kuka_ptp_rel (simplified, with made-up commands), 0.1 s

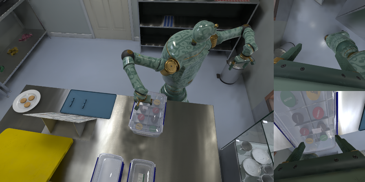R joints 66 139 -65 121 156 -110 -110, 139 -526 209, -15 18 -97, -77 -64 0, 98. L joints 108 73 -85 133 -120 121 -10, 358 299 177, -1 -1 -100, -49 -87 1, 110. Torso joints 293. Base. Camera 619 -872 1204, -49 30 -82, 61 79 -7

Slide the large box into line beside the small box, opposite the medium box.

R: PTP_REL {A1 0.10, A2 0.05, A3 -0.12, A4 -0.06, A5 -0.02, A6 -0.03, A7 -0.12}
L: PTP_REL {A1 0.04, A2 -0.01, A3 0.05, A4 0.13, A5 0.02, A6 0.05, A7 0.12}
SET_base({forward 7.1, left 7.0, turn_left -0.01})
